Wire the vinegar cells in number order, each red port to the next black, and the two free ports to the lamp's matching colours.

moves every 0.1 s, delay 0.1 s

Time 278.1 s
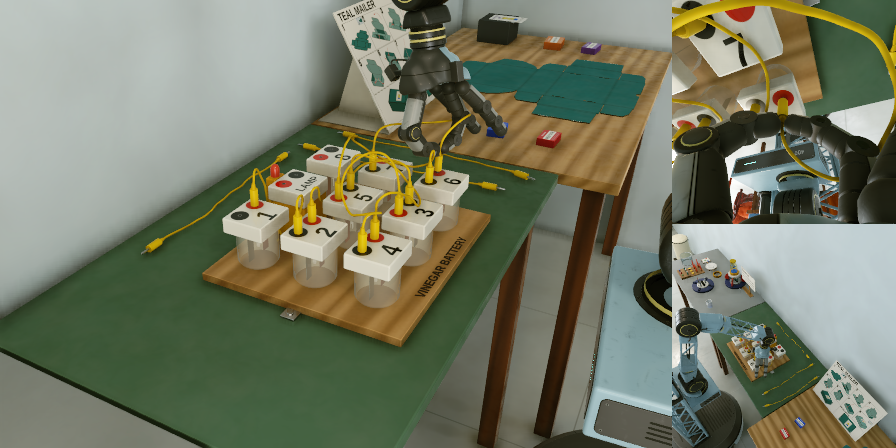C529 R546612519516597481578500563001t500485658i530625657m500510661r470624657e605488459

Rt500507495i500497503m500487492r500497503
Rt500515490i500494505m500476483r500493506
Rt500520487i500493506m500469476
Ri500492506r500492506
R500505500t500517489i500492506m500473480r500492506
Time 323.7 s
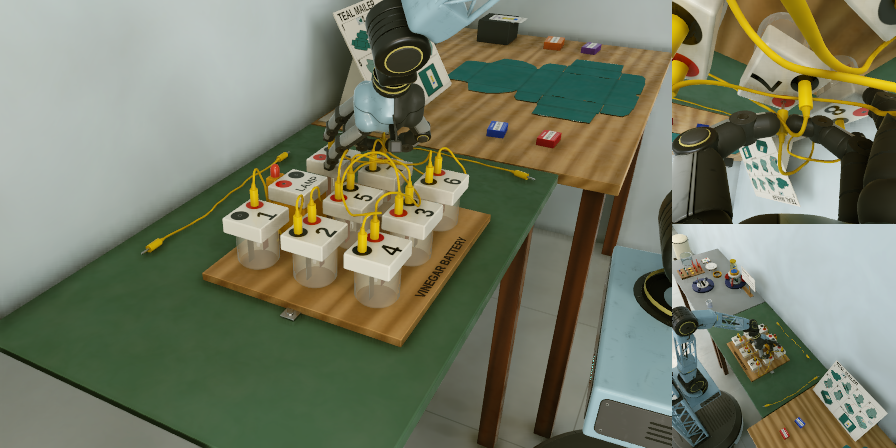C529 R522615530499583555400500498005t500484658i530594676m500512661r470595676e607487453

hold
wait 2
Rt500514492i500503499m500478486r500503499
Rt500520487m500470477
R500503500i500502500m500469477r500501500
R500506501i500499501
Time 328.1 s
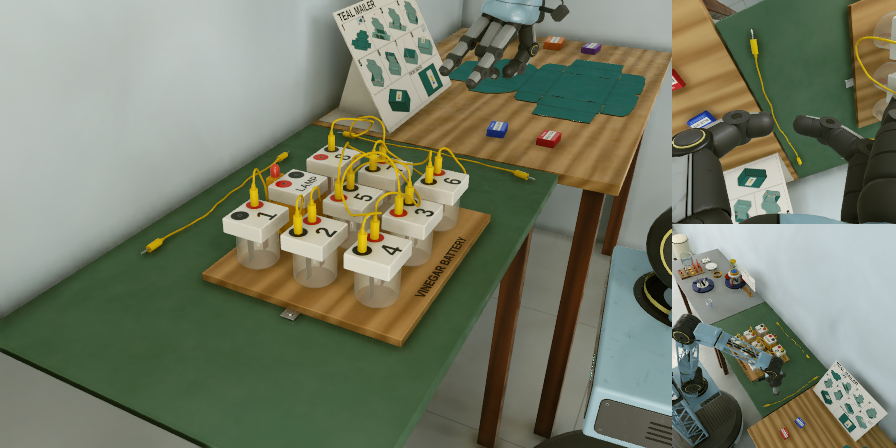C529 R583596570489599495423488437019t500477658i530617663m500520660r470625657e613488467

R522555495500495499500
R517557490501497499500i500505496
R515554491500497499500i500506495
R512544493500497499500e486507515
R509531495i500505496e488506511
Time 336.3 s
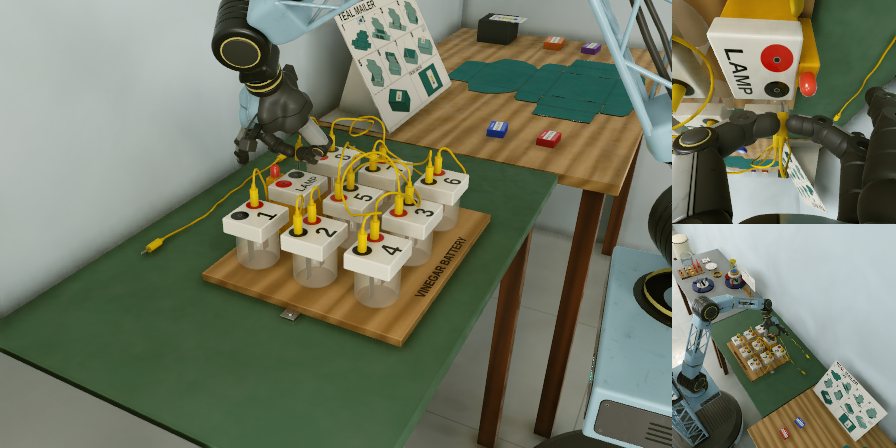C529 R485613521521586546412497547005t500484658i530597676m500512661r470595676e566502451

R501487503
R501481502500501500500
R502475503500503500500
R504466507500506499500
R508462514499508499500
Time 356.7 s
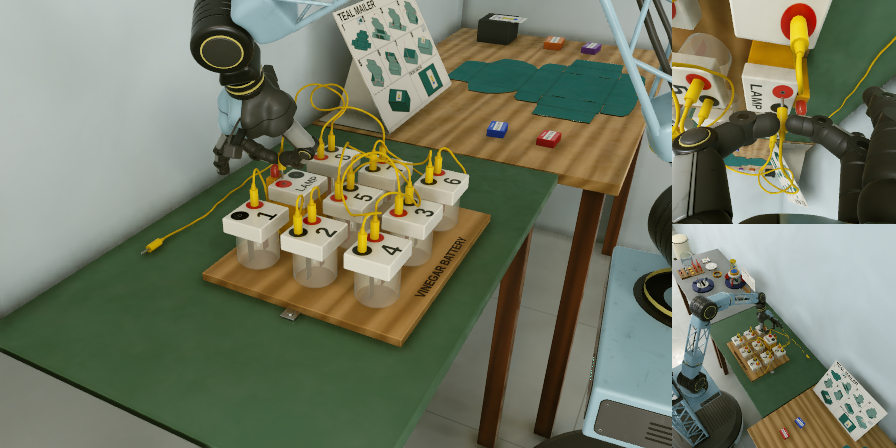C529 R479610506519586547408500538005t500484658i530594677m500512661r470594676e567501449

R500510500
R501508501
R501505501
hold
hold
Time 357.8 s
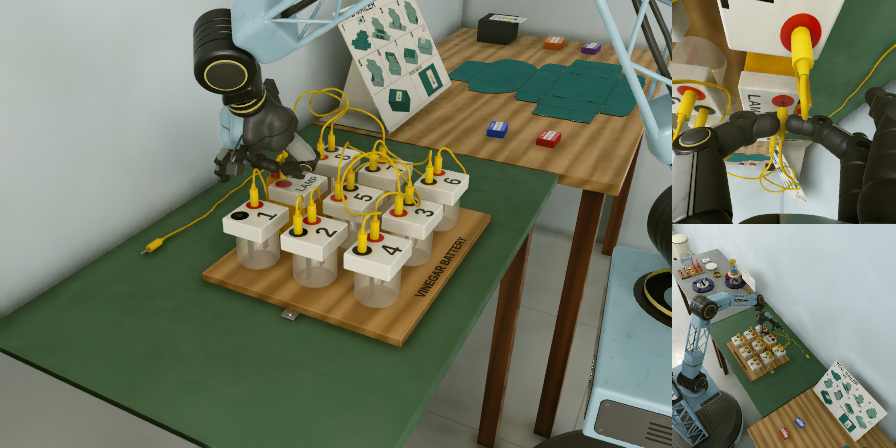C529 R479614506519584551408498538005t500484658i530597675m500512661r470597675e565502447

R500507501i500498501r500498501
R500505501
hold
hold
hold
R501501501498500501500t500511493m500482490
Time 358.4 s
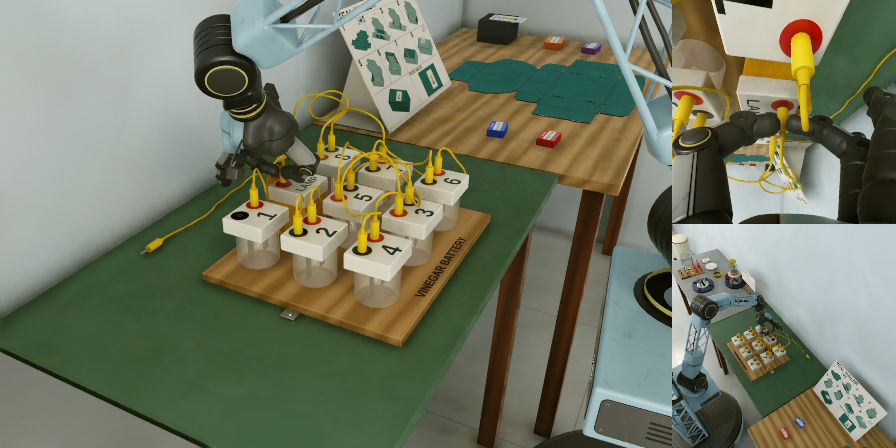C529 R479616506519584551408498538005t500484658i530595676m500512661r470595676e564503447

R501499501495500502500t500499500m500499500
R502495503488500504500m500501500
R502490505482500506500t500499500
R502488506480500507500t500498500m500502500
R501490505483500506500
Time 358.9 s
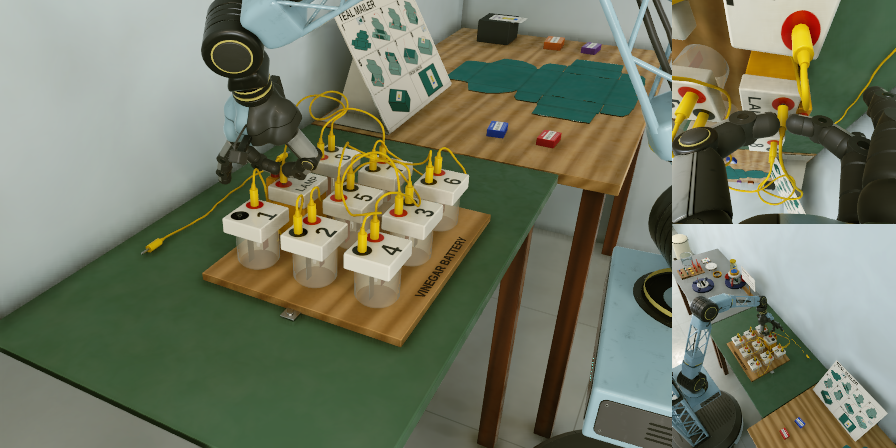C529 R479614507515591538408499538006t500483658i530595676m500513661r470595676e569500452

R500494503490500504500t500495500i500509496m500506500r500509496
R500497501496500502500i500517491m500506499r500517491
Rt500498500i500519489r500517490
R500500500i500515490m500502499r500515490
Ri500512491r500512491
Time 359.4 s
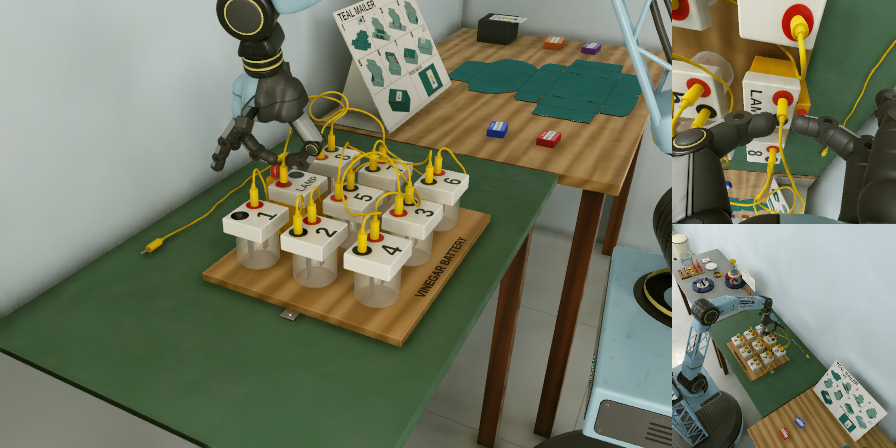C529 R479612508509597523407500538017t500479658i530611668m500519660r470611668e573499457

Ri500511491r500511491
Rt500505500m500496500r500508493
R501500501i500505495m500495500
Rt500505500m500495500
Rt500504500m500495500
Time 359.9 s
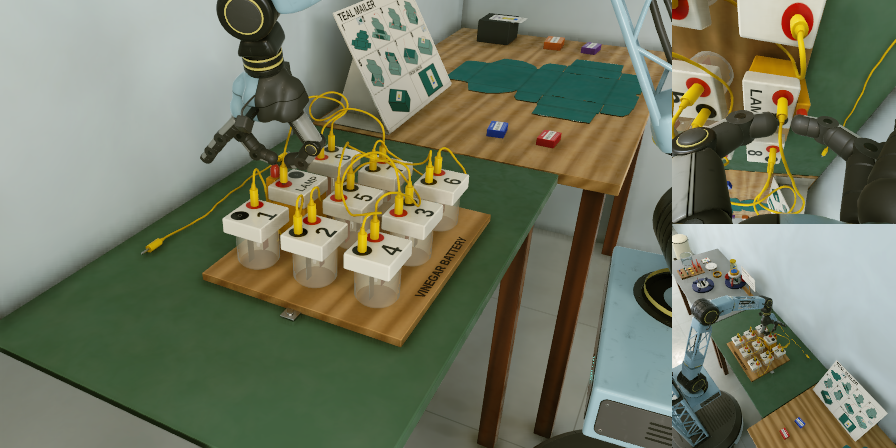C529 R480612508509597523408500538010t500483658i530623658m500515660r470624658e574498457

Rt500504500m500495500
Rm500495500
Rt500504500m500495500
Rt500504500m500499500
R500503500t500500499m500499499
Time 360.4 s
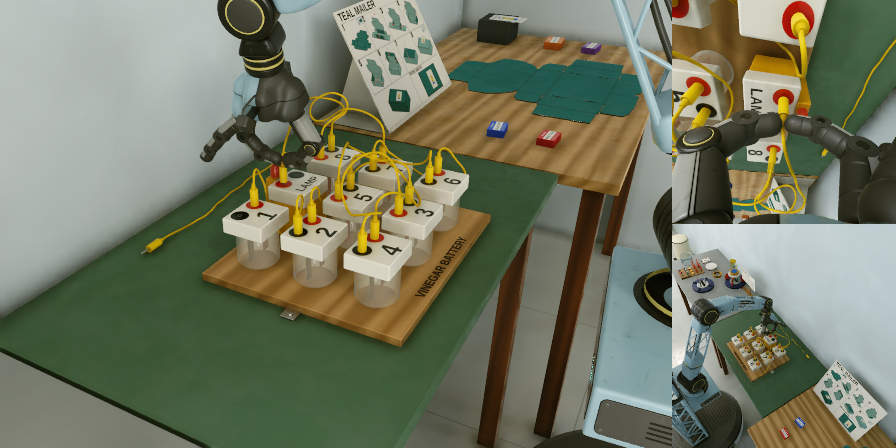C529 R480612508509597523408500538001t500486659i530624657m500510661r470624657e574498457

R500508501t500503497i500499501m500494496r500498502
R500511501i500498502m500493497r500496503
R500514501r500495504
R501513501t500504499i500497503m500492497r500495504
R501511502t500505499i500496504r500496503
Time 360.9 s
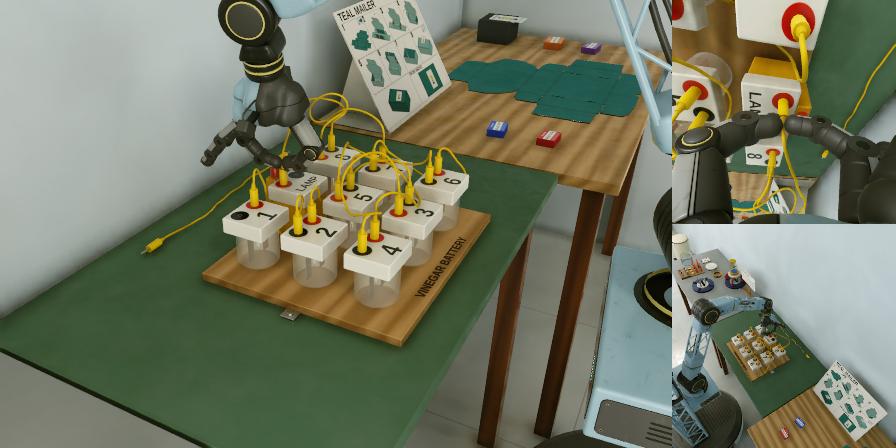C529 R480614508509597523408499538001t500486656i530623658m500510659r470620660e573499457

Ri500495504m500491497r500496503
Rt500506499i500493505m500490497r500496503
hold
Rt500507498i500496503m500488496r500497502e495503497
Re493503494
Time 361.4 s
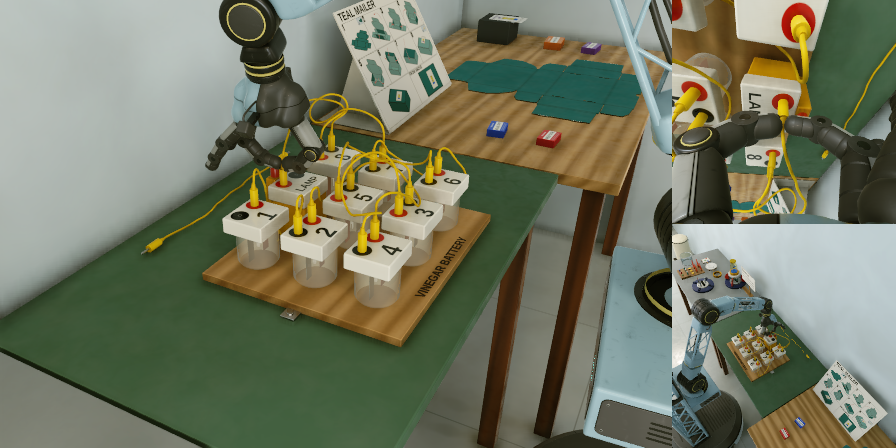C529 R480614508508597523408499538001t500486656i530615664m500511658r470615664e573499457

Rt500508498i500497502m500487495r500498502e492503492
Re492503491
Ri500498502m500486494r500498502e492503491
Rt500509497i500498501m500485494r500497502e492503491
Re492504490
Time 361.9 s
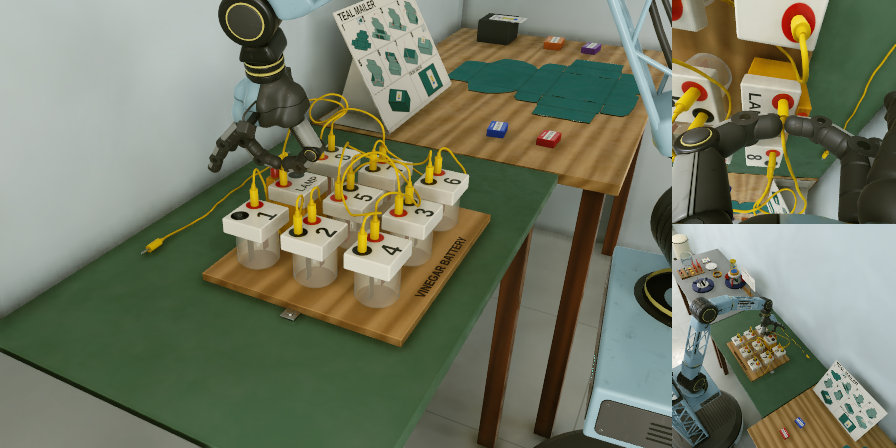C529 R480614508508597523408499538001t500486656i530612667m500511658r470612667e571499452

Rt500510497i500498502m500484493r500497501e492504490
R501510502i500500501r500499500
R501508502t500504498i500504498m500491496r500505497e494503495
R501507502t500496501i500510492m500503500r500512492
R501505502t500492502i500511491m500509502r500514490
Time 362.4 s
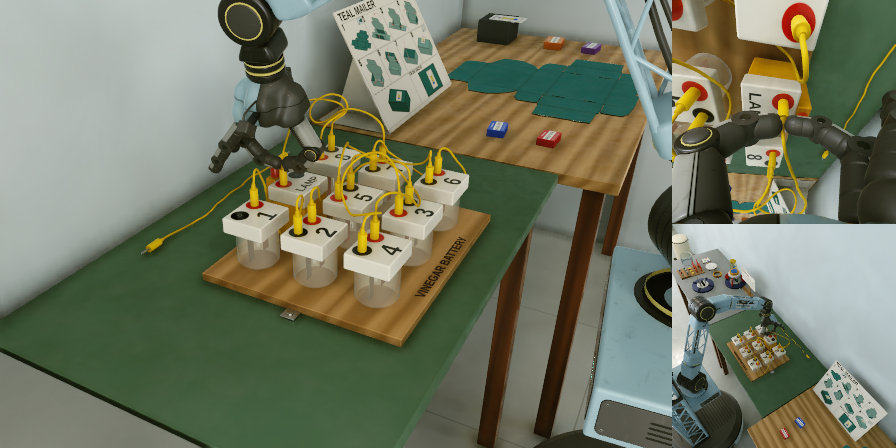C529 R480614508509597522407499538001t500486656i530612667m500511658r470613666e570500448

R501503502t500491502i500511491m500511502
R500501501t500491503m500511503
R500497500t500495502m500505501r500502498
R500494499t500499501m500501500
R499491499m500499500
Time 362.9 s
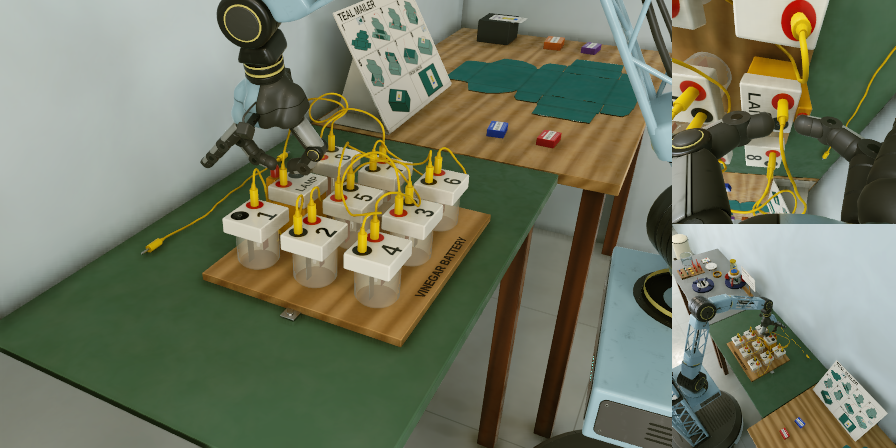C529 R480614508509597523408500538022t500477658i530625657m500522660r470623658e570500448

R498484497t500501500
R498473496m500499500r500503497
R499457496
R499449501500498500500
R498451514501492500500
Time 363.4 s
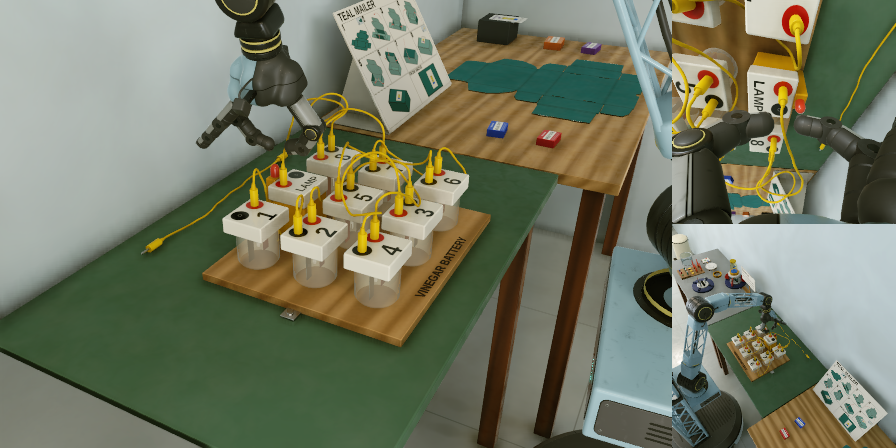C529 R479599507509597523407499538020t500478658i530625657m500521660r470622659e576497448

R496466529502485500500
R495492544503478501500
R494515552504473502500
R494526556504471503500
R494526556504472504500
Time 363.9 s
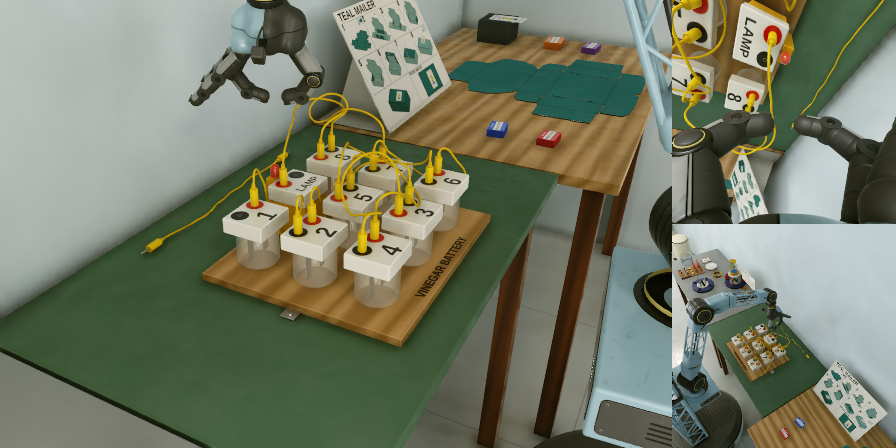C529 R476592526498596528400497503020t500478658i530625657m500520660r470622659e577497455

R495525555503473504500
R495524552503473505500
R495522549502475505500
R496520545502478504500
R496520543502479504500
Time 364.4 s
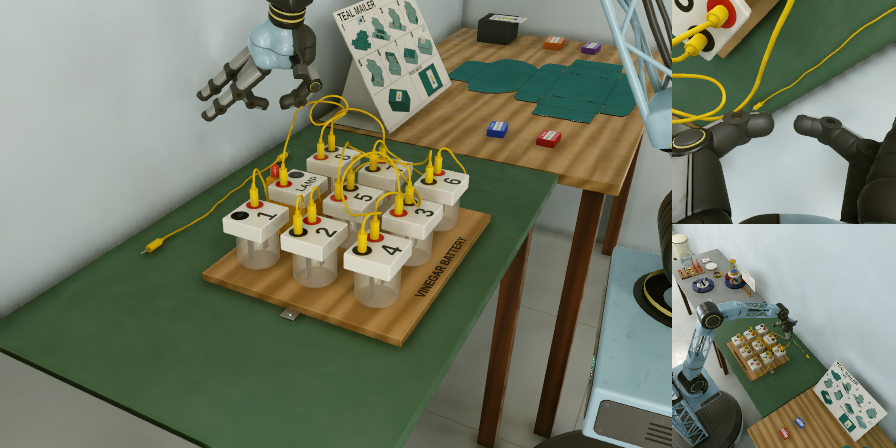C529 R473604553479594526410492457020t500478658i530625657m500520660r470622659e575500471

R496520541501479504500
R497518541501480505500
R496519540500480505500
R496519540500480504500
R496520541500480504500
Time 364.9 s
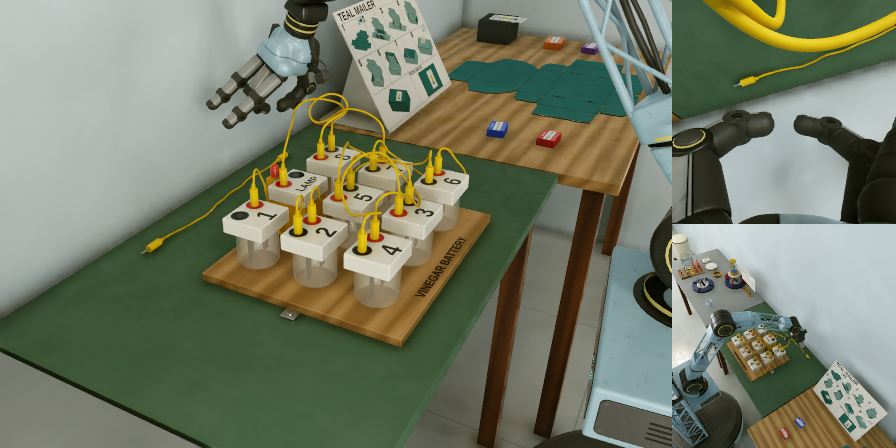C529 R470613573465592517432488427020t500478658i530625657m500520660r470622659e575508493

R495529538500482504500e499526547
R497540533500484504500e492529542
R497545522500489503500e489526530
R499538510
R500522502
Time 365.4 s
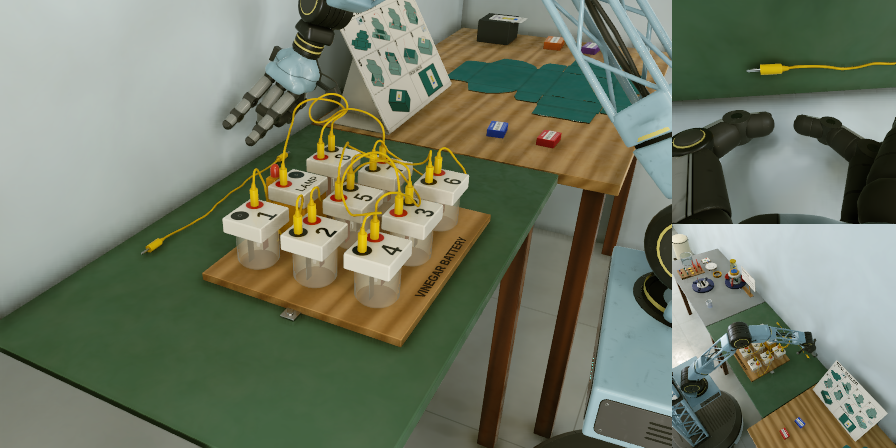C529 R468629589458590506454484412020t500478658i530625657m500520660r470622659e572519510

R500510499500500500500
hold
hold
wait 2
R500499500
hold
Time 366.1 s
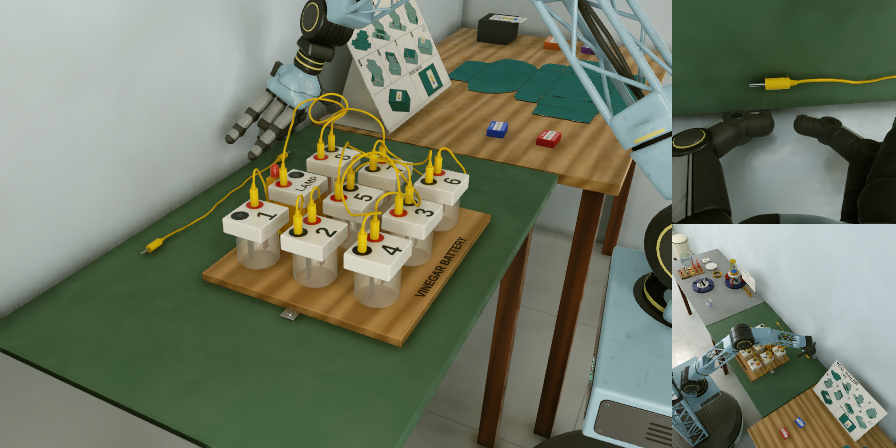C529 R468635589457590506455484412020t500478658i530625657m500520660r470622659e571522512

hold
R500501500
R500508499
R500517499e494505502
R501523500e492507503
R502522499
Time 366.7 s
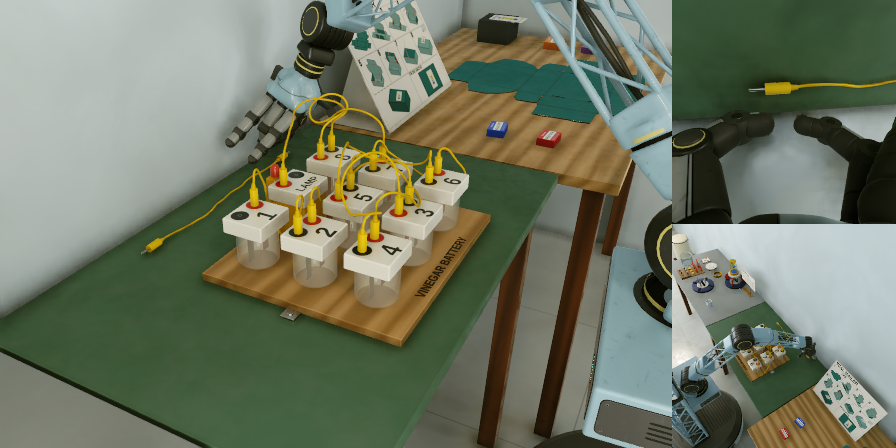C529 R468640589457590505455484412020t500478658i530625657m500520660r470622659e569523513

R509516496
R516508492e506493496
R521503490e508488492
R521503489e508488490
R522503489e509488491
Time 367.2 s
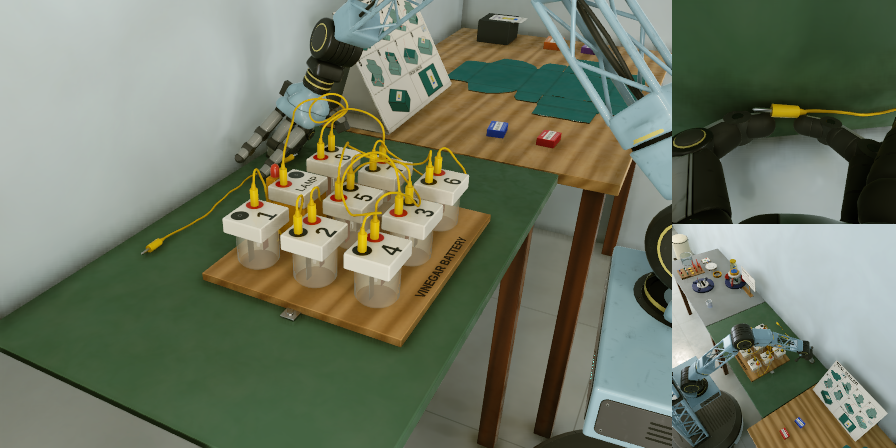C529 R474645586457590506455485412018t500479657i530625657m500520660r470622659e572520510

R521501488t500498502e509488490
R517496491e508489490
R512487494e509489491
R507471497499503499500e510486487
R505456498499505498500t500500499
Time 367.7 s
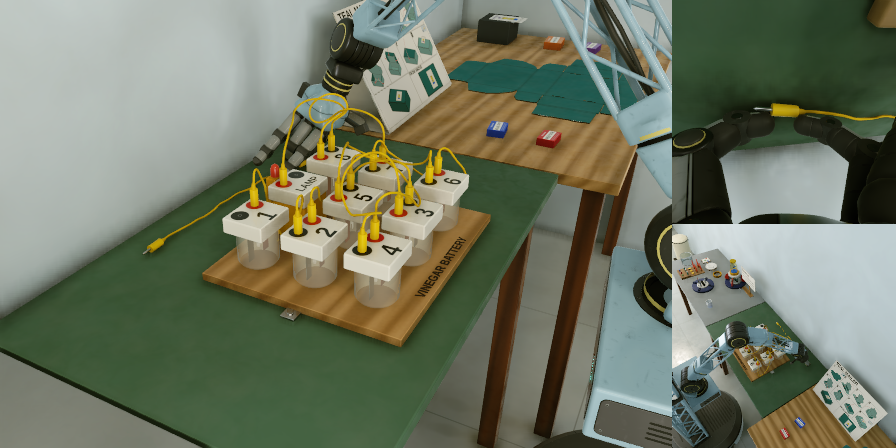C529 R483641582457590506455484412020t500478658i530625657m500520660r470622659e577513505

R505446496498508497500
R509440494497511496500
R510437493497513496500
R510437493497513495500
R510438494496513495500
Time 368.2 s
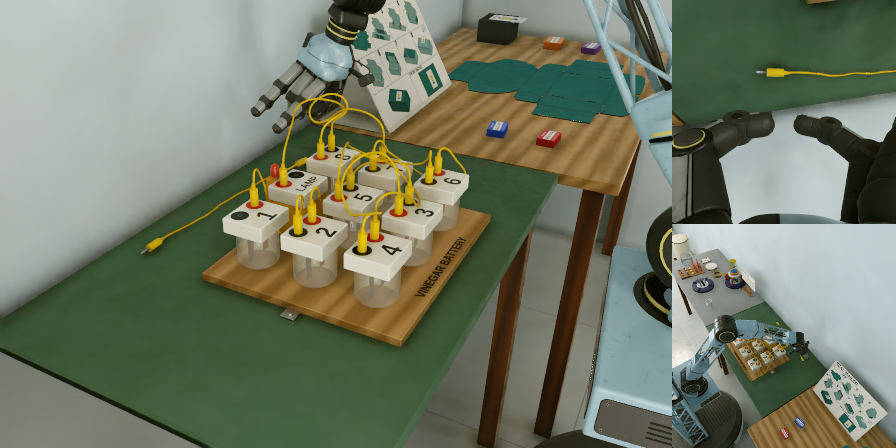C529 R486615580462592509441484421019t500478658i530625657m500520660r470622659e581505492

R510438494496514496500
R510442495496520496500
R508450495496526496500
R505466496496532497500
R503480497496535498500
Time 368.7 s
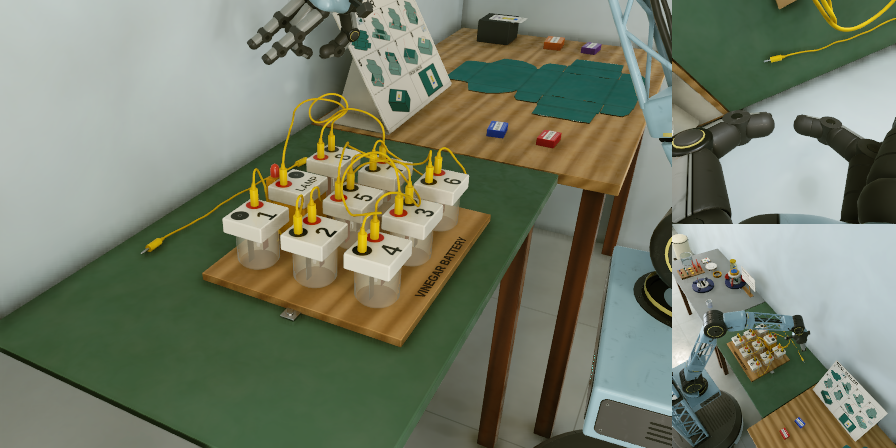C529 R492585577473595514418484446019t500478658i530625657m500520660r470622659e585499480

R502489498496536498500
R501494499497537498500e481505489
R500496500497538499500
R499499499497539500500
R500500500498528500500
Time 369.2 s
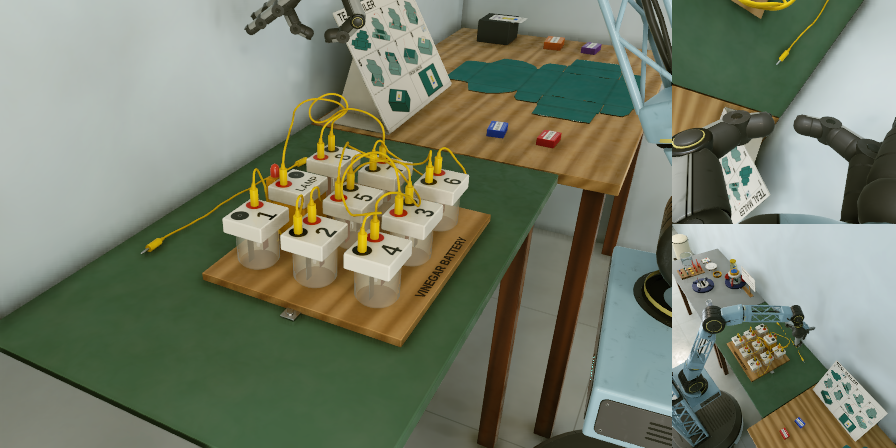C529 R493578576487597521402485509019t500478658i530625657m500520660r470622659e578500474

R500500500499512499500
hold
R500501500500500500500
hold
hold
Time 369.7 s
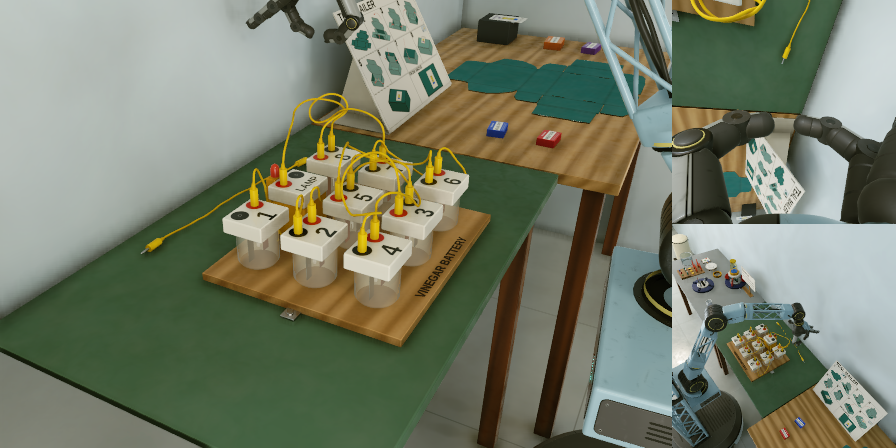C529 R494578576493597522407485534019t500478658i530625657m500520660r470622659e574501473

R500500501499511500500
R500500501498527501500
R500500500498537501500
R501499500498540501500
R501500500498540501500
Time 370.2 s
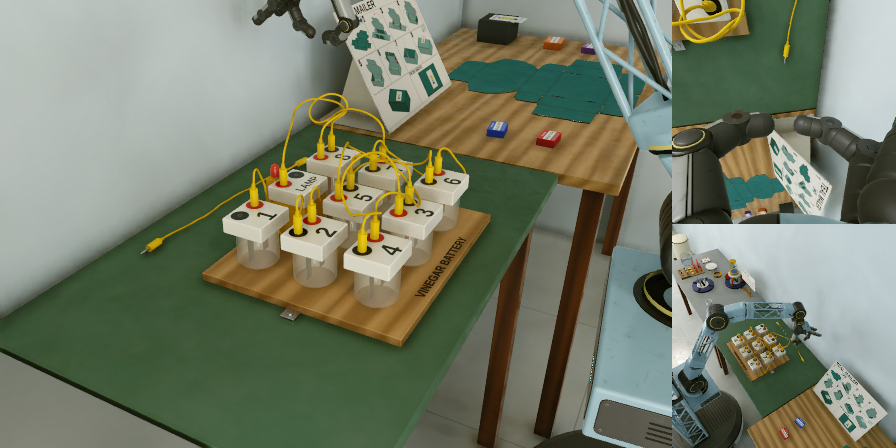C529 R494578576500598521428485567019t500478658i530625657m500520660r470622659e567505473

R500501501498540502500
R501500500498540503500
R502500501499540502500
R502500501499539502500
R500501500499539503500e483512501
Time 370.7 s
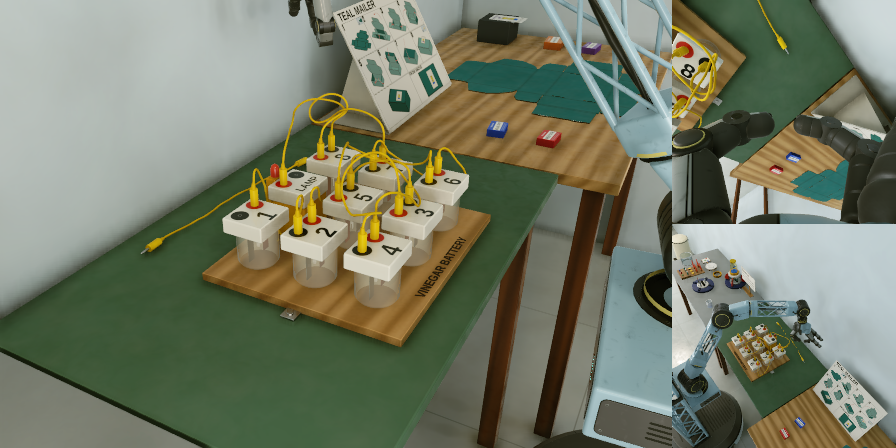C529 R495578576508598515485486598019t500478658i530625657m500520660r470622659e560510474

R501500500500540503500
R501500500501540502500
R502501500501539502500
R502501500501539503500
R501504500501540503500
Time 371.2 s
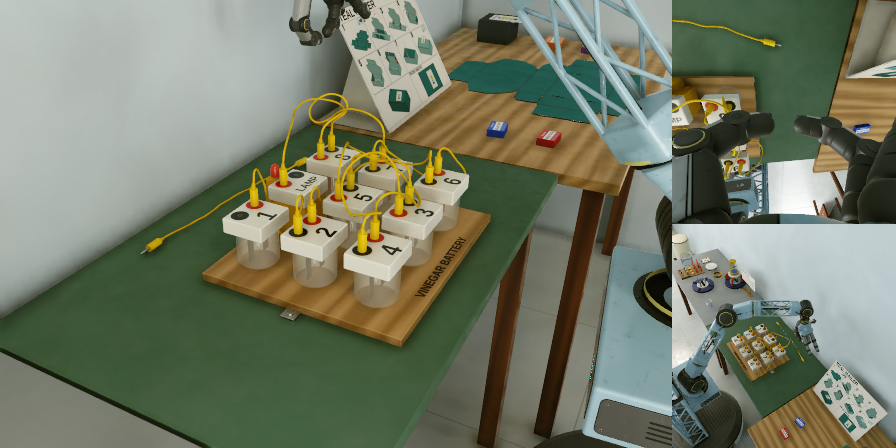C529 R495578576512599508560487579019t500478658i530625657m500520660r470622659e551516474

R500508500501540502500
R498516501502539501500
R497524502502539501500
R493539504501533501500
R490552506501524500500e476525504
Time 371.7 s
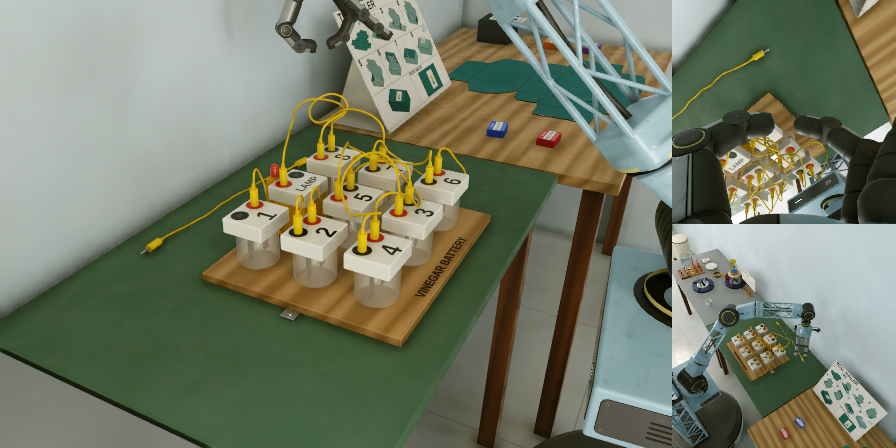C529 R494586576512599502597488519019t500478658i530625657m500520660r470622659e544523475

R488561507500518500500e474528505
R487563506500515500500
R488560508500514500500
R488560507501514500500
R490552506501512500500
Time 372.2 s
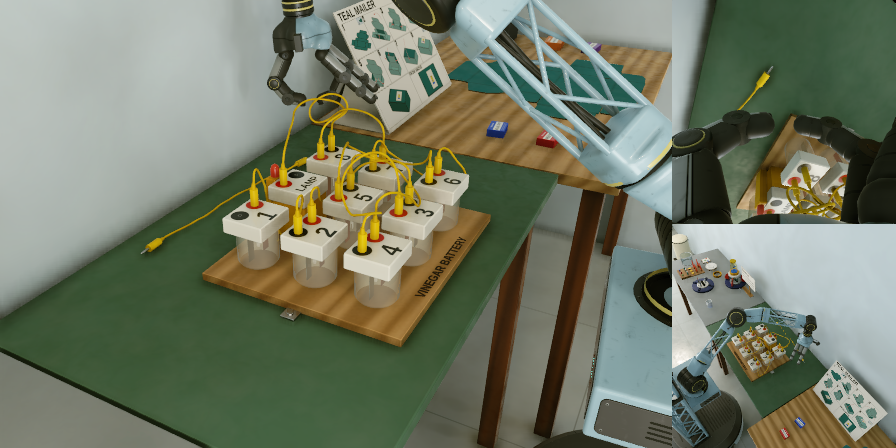C529 R488618580513599498598487488019t500478658i530625657m500520660r470622659e531538479

R493539503500509501500
R496521503500506501500
R499508501
hold
hold
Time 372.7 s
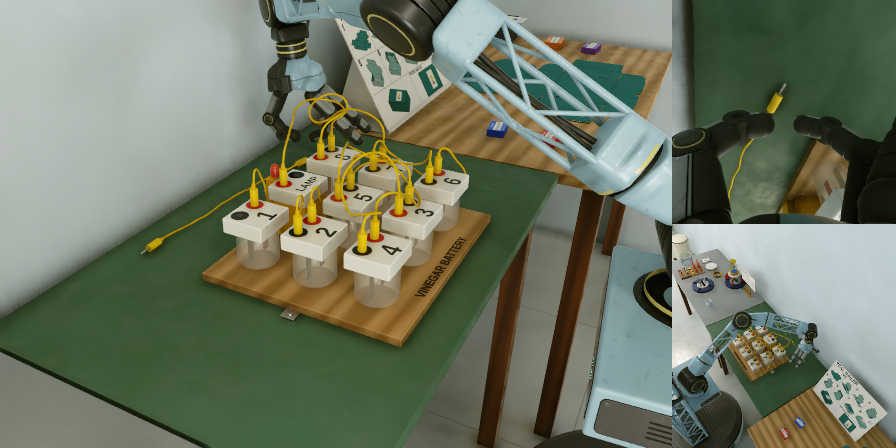C529 R485632581512599496596488475019t500478658i530625657m500520660r470622659e528543481

R497509500t500499500m500501500
R495518500t500496500m500503500
R494525500
R496525500500501500500m500503500
R499521500
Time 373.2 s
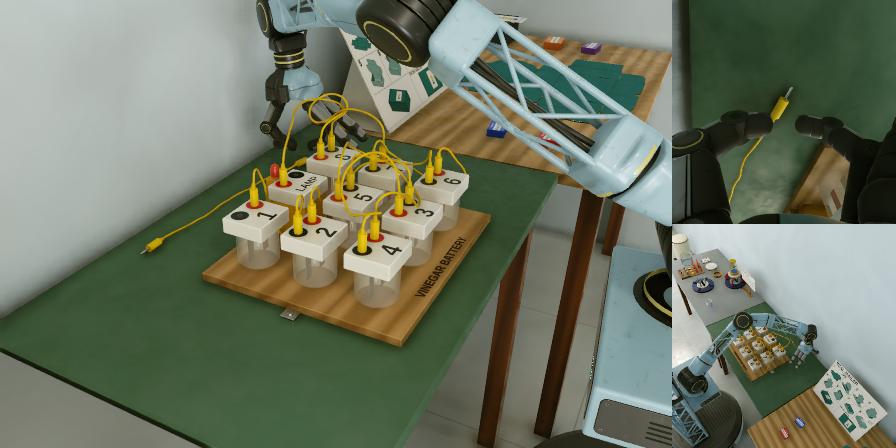C529 R483640581512599496596488476025t500475658i530625657m500523660r470622659e526547482

R501516500
R502508499
hold
hold
Rt500500501
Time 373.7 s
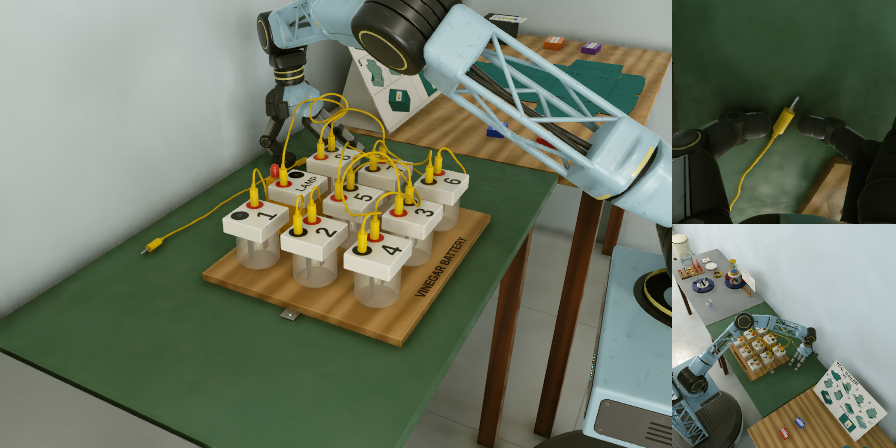C529 R484645581511599497596488475027t500474657i530625657m500524660r470622659e525549482

Rt500502501m500498500r500502498
Rt500506501m500495500
Rt500505501m500495500
Rm500495500r500503497
Rt500503500m500495500
Rm500495500
Rt500503500m500495500
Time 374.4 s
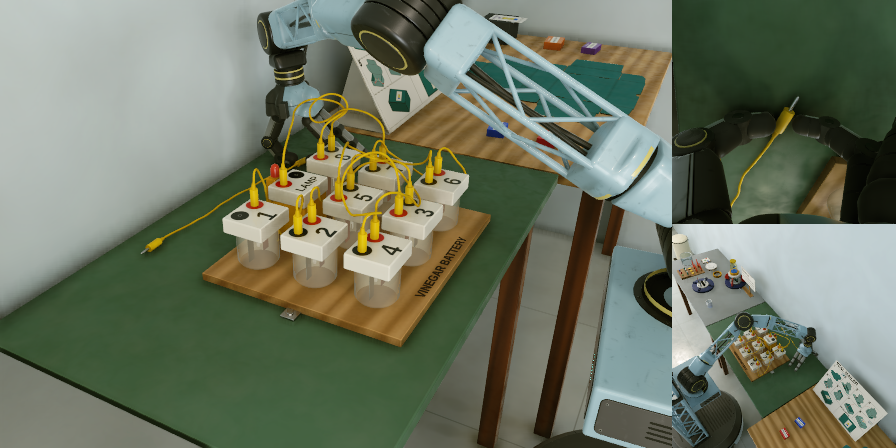C529 R483645581511599497596488475014t500480658i530625657m500517660r470621660e525549482

Rt500503500m500495500
Rt500504501m500499500
Rt500500499m500497498
Rt500503498i500496503m500493496r500500499
Rt500505496i500492507m500487492r500496503
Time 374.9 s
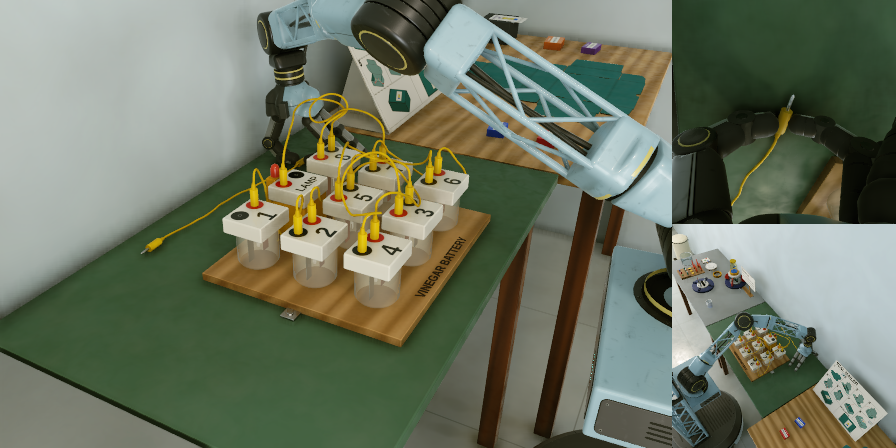C529 R484645581512599497596488475009t500482658i530625657m500514660r470621660e525549482

Rt500504497i500492507m500491495r500494505
R500498500t500505498i500492506m500491496r500496503
R499494501t500506498i500493506r500498502
R498485501i500494504m500490495r500498502
R498474501t500508497i500492505m500489495r500497502e504494497
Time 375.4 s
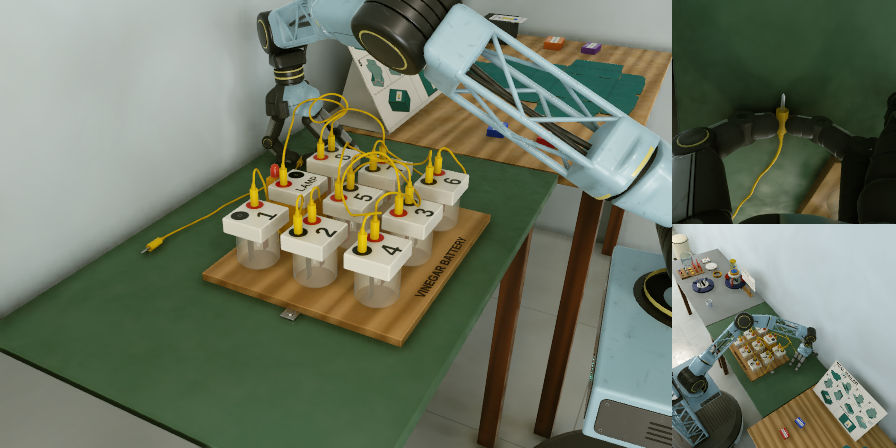C529 R483644581512599497596488475005t500483657i530613666m500511659r470613667e526548482

R499458500501500502500t500508496i500493505m500487493r500497502e507486495
R499447500501500503500i500492505r500496502
R500439500501500503500t500508496i500494504r500496503
R500439500500500503500i500497501r500495503
R500439500500500503500i500498501r500495503
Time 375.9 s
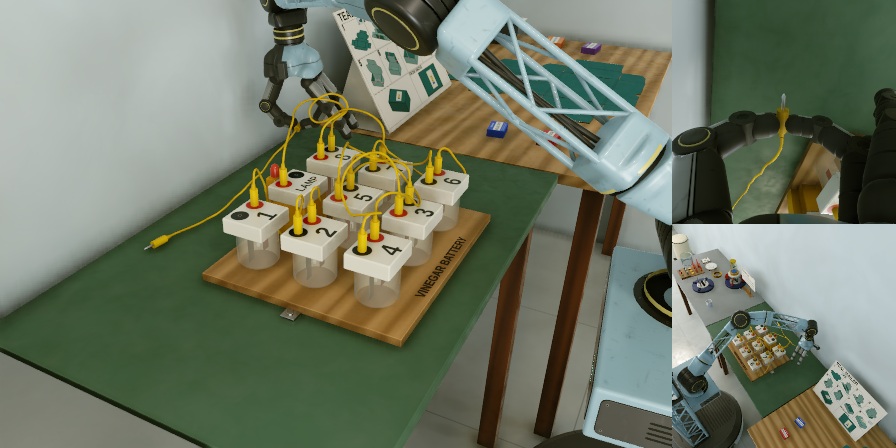C529 R483622581509600498596491475005t500483657i530604672m500511660r470608670e530540480

R501439500501500503500r500500499
R499440498501500504500i500496502r500505497
R497440494500499504500
R493445485500497503500
R486452473500496502500e507487486
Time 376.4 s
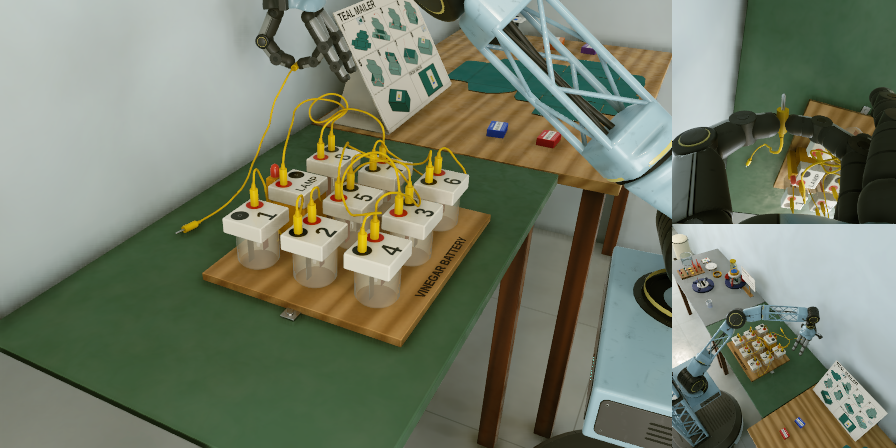C529 R482587579502600500597498475005t500484657i530599675m500511660r470606672e541528480

R479463460500495501500i500498501
R475474453500493500500
R473482449500492500500
R473484447500492500500
R473485446499493500500
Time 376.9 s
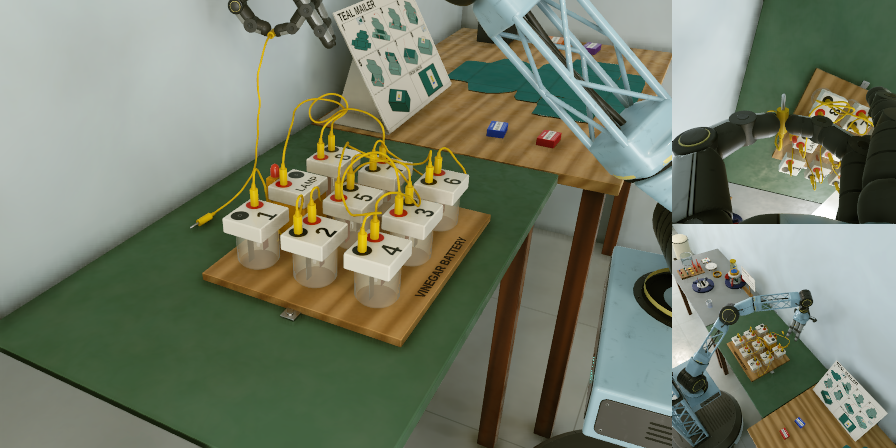C529 R471571557500600501599500487005t500484657i530598675m500511660r470608671e542521466

R473485447499493500500
R473485447500493501500e499496474
R473485447500492501500e499497474
R474484447500492502500e501496475
R475483448500493503500
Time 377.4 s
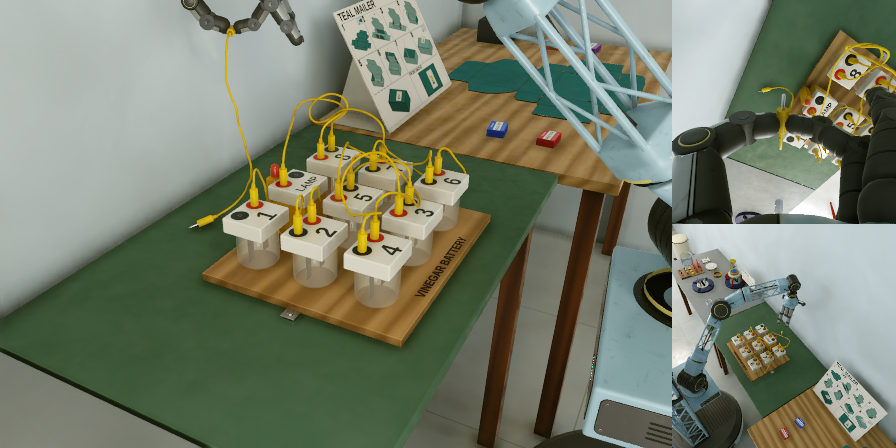C529 R457563529499600501600501500005t500484657i530597676m500511660r470608671e543519452

R475482447501493504500e511490482
R475482447501493505500e518484491
R476481447501493505500e520483496
R476481447501493506500e517487497
R475482446501493506500e511491496
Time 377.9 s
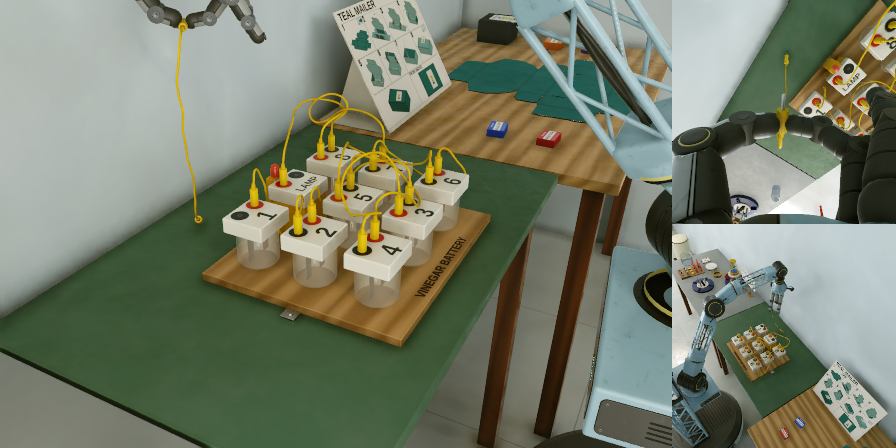C529 R445555504492600502599507511005t500484657i530597676m500511660r470608671e548514447

R476482447501493506500e507495495
R478481447500491505500e505496495
R482483445500489504500e505496496
R489485445501485503500e507494496
R496487448501483502500e508495494
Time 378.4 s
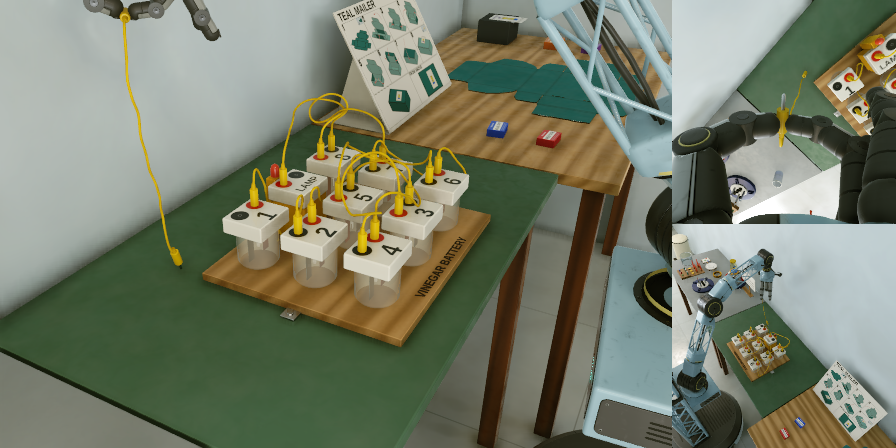C529 R433545473483598503594516529005t500484657i530597676m500511660r470608671e553510444

R500491467500488501500e505497496
R500497488
hold
hold
hold
